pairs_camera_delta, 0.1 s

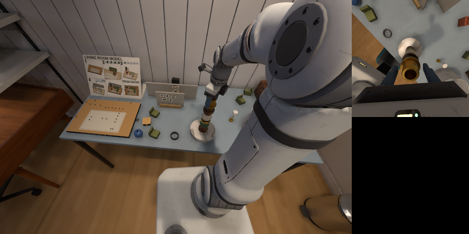R 171 -74 630, 0 59 81, 64 -62 46, 68. Base. Camera 752, 0 -60 -80

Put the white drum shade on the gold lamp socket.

position x=+4 y=-25 z=-36 grip=-40 | base forward=+0 left=+0 turn_left=+0.0
